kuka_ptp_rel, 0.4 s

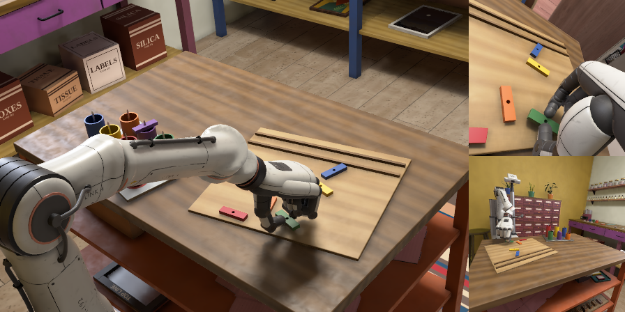R joints -1 -13 132 -45 32 43, 534 -45 19, 5 -3 -100, 91 -40 6, 3, tips 24 48 154, 26 81 157, 9 63 90, -14 58 81, -31 59 73. Torso joints 351. Base. Camera -312 -599 902, 64 51 -57, 57 -82 -10

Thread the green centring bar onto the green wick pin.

PTP_REL {A1 -2.18, A2 -1.94, A3 -3.03, A4 12.28, A5 0.71, A6 -18.31}
GRIP(0.4)
SET_middle({middle_x 0.0, middle_y 1.1, middle_z -1.0})
SET_ring({ring_x 0.2, ring_y 1.0, ring_z -1.4})
SET_little({little_x -0.6, little_y 0.9, little_z -0.3})
